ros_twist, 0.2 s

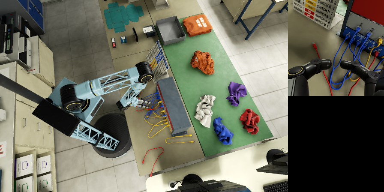R 441 -260 117, 71 -25 -66, -25 -96 10, 20, tips 0 -23 158, 30 125 157, 0 20 160, -30 124 158. Camera -26 -639 1659, 30 22 -93, 48 -88 -5

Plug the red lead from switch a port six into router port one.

twist: {linear: {x: 0.085, y: 0.107, z: 0.011}, angular: {x: -0.05, y: 0.12, z: 0.67}}
gripper: {position: 0.020}
thumb: {thumb_x: 0.000, thumb_y: 0.000, thumb_z: 0.000}
index: {index_x: 0.000, index_y: 0.000, index_z: 0.000}
middle: {middle_x: 0.000, middle_y: 0.000, middle_z: 0.000}
ring: {ring_x: 0.000, ring_y: 0.000, ring_z: 0.000}
